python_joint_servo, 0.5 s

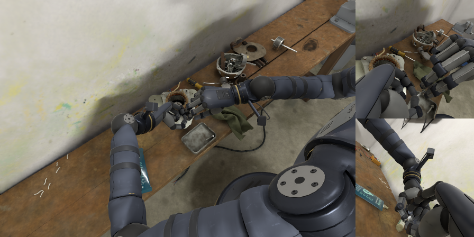R joints 19 22 -56 118 17 -32 7, 426 112 136, 40 52 -76, 36 67 65, 18, tips 15 30 124, 24 63 126, 7 63 125, -10 40 66, -22 39 59. L joints 39 48 -54 90 116 -65 -8, 438 127 103, -63 -52 -58, -69 72 11, 0, tips 18 -40 106, 19 -53 108, 6 -45 65, -11 -42 57, -22 -41 52. Torso joints 628. Base. Camera 137 405 783, 41 -33 -85, -66 -75 -3
right.servo_j([0.333, 0.378, -0.971, 2.055, 0.298, -0.553, 0.125])
right.gripper.move(0.018)
right.move_thumb(0.015, 0.030, 0.124)
right.move_index(0.024, 0.063, 0.126)
right.move_middle(0.007, 0.063, 0.125)
right.move_ring(-0.010, 0.040, 0.066)
right.move_little(-0.022, 0.039, 0.059)
left.servo_j([0.685, 0.844, -0.943, 1.566, 2.026, -1.128, -0.141])
left.gripper.move(0.000)
left.move_thumb(0.018, -0.040, 0.106)
left.move_index(0.019, -0.053, 0.108)
left.move_middle(0.006, -0.045, 0.065)
left.move_ring(-0.011, -0.042, 0.057)
left.move_little(-0.022, -0.041, 0.052)
torso.move(0.628)
base.move(0.000, 0.000, 0.000)

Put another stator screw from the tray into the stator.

right.servo_j([0.340, 0.390, -0.986, 2.007, 0.334, -0.459, 0.114])
right.move_index(0.023, 0.062, 0.126)
right.move_middle(0.007, 0.062, 0.125)
right.move_ring(-0.010, 0.040, 0.067)
right.move_little(-0.021, 0.039, 0.059)
left.move_thumb(0.019, -0.043, 0.104)
left.move_index(0.019, -0.050, 0.106)
left.move_little(-0.021, -0.040, 0.053)
